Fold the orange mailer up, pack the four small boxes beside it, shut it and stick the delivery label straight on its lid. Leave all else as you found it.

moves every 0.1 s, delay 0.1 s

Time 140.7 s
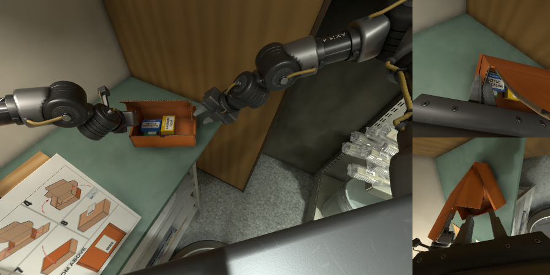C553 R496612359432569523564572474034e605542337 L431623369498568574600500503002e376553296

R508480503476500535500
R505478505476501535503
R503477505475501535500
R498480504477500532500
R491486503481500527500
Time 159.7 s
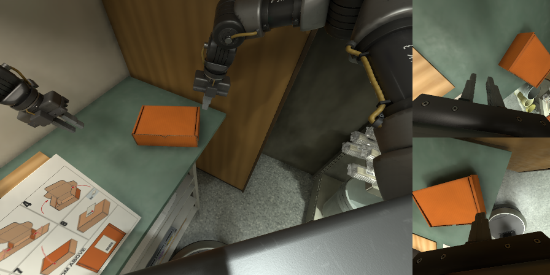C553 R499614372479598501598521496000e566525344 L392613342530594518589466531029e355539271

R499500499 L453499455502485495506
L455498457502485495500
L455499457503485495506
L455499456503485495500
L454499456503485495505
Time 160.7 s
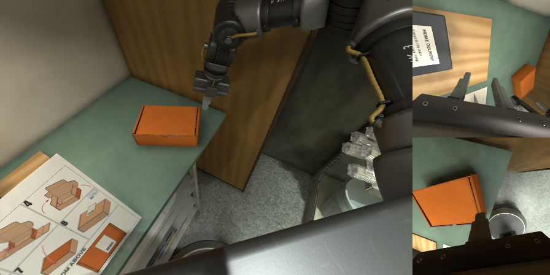C553 R499615372479598501598521496000e566525344 L345612298531585543554447566046e342551209

L454506457502486495500
L456513458501490497500e507507473
L457519459501494498500e505506482
L458525460e503506492
L461527462
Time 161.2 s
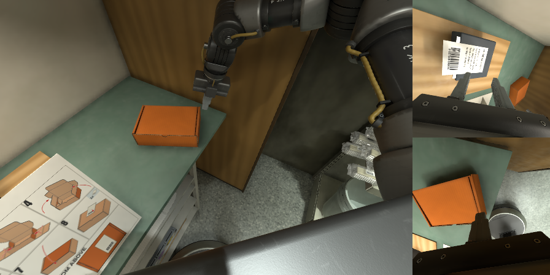C553 R499615372479598501598521496000e566525344 L323620277528582550540442571046e345554196

L475518476
L490508490499500501500
hold
hold
hold
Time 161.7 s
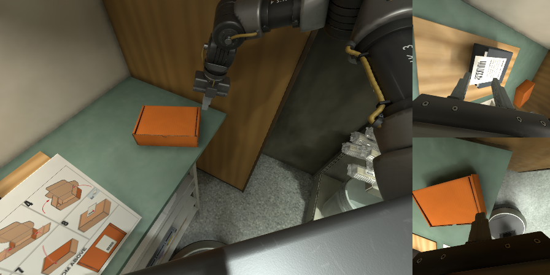C553 R499615372479598501598521496000e566525344 L317624271528582550540443572046e345554197

hold
hold
L499500500
hold
hold
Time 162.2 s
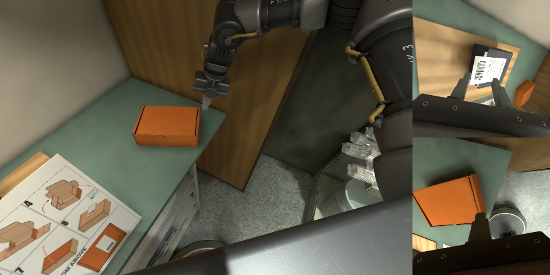C553 R499615372479598501598521496000e566525344 L316624271528582550540443572046e345554197

hold
L500507502
L500514505
L501518507
L503517508
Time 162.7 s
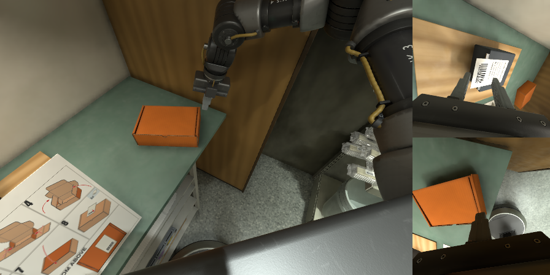C553 R499615372479598501598521496000e566525344 L316629273528582550540443572046e344554199

L505511508
L505503508
L504496506
L502492503
L501491502
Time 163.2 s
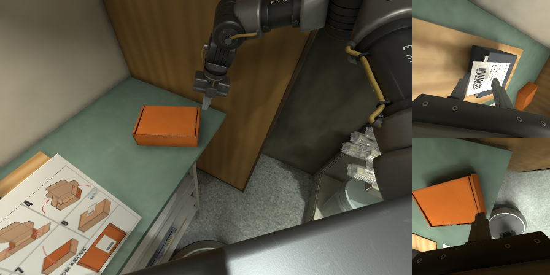C553 R499615372479598501598521496000e566525344 L318630276528582550540443572046e344554200

L501491502
L501492502
L501492502500500500484
L500494500
L499497498500500500470
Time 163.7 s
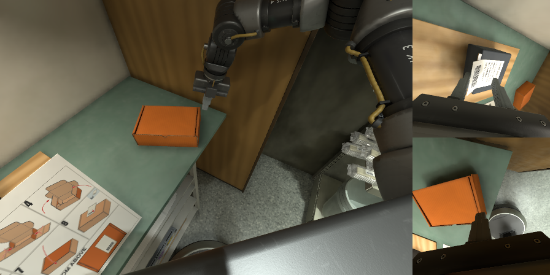C553 R499615372479598501598521496000e566525344 L319627277528582550540443572030e344554200

L498499497
L498500497500500500484
L498500497
L499501496
L499501497
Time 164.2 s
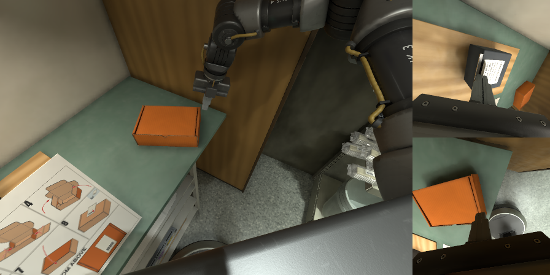C553 R499615372479598501598521496000e566525344 L318626275528582550540443571000e344554199

L499501497500500500500
hold
hold
L502486503
L505472507
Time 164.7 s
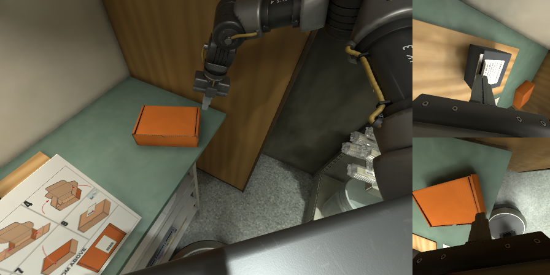C553 R499615372479598501598521496000e566525344 L318625275528582550540442571000e344554199

L507463512
L508463514
L508464515
R501500500 L508466515
L507475511
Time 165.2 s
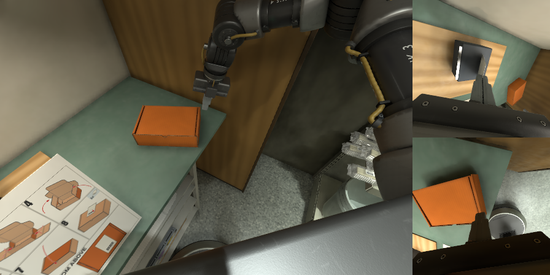C553 R499615372479598501598521496000e566525344 L321607282527582550540443572000e344552202

L505484507
L503490504
L502491504
L502491503
R499500500 L502491502
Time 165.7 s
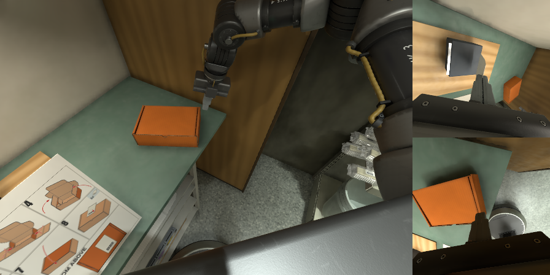C553 R500615372479598501598521496000e567525344 L323601285528582550540443572000e343551204

L502490503
L502492503
L501496503
hold
hold
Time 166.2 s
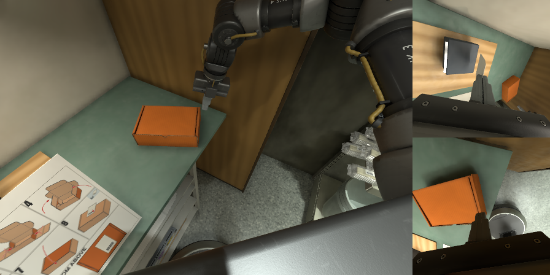C553 R499615372479598501598521496000e566525344 L324598286528582550540443572000e343550205

hold
R494491505 L521499513e501499495
R487485510 L542498526e502499494
R478495515 L555498534500498500500e500499498
R473513518 L555498534500496500500
